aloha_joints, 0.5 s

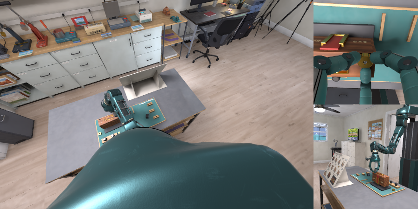R joints -11 23 86 32 -86 129, 522 147 138, -1 0 -100, -39 -92 0, 19, tips 0 -18 152, 14 8 151, -17 10 151. Torso joints 841. Base. Camera 92 -23 858, 46 -18 -87, -35 -94 0
[-0.193, 0.405, 1.505, 0.566, -1.495, 2.243, 0.13, 0.000, -0.018, 0.152, 0.014, 0.008, 0.151, -0.017, 0.010, 0.151, 0.841, 0.000, 0.000, 0.000]

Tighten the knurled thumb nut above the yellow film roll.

[-0.247, 0.346, 1.601, 0.331, -1.332, 2.655, 0.16, 0.000, -0.020, 0.152, 0.016, 0.009, 0.151, -0.018, 0.010, 0.152, 0.841, 0.000, 0.000, 0.000]
